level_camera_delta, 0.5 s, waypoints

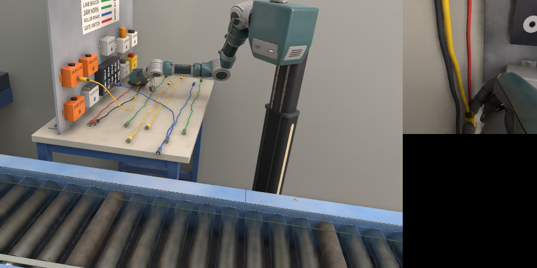R -291 631 1874, -5 65 75, -100 1 -7, 3, tips 17 33 106, 18 60 108, 7 44 69, -10 41 61, -22 40 55. Base. Camera 1486, 4 43 90, 100 -9 0

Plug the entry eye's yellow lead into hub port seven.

R500500500500500500506t500497500i499505500m500500506r500498505l500500504 B500500500
